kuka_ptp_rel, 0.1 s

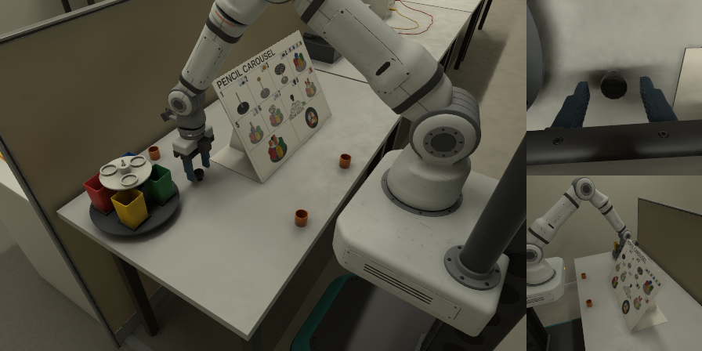R joints -14 48 99 0 33 9, 595 137 36, -1 0 -100, 9 -100 0, 56. Torso joints 491. Base. Camera -9 670 703, 44 -61 -66, -81 -58 -1

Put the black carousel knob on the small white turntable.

PTP_REL {A1 0.01, A2 0.17, A3 -0.10, A4 0.01, A5 -0.09, A6 -0.01}
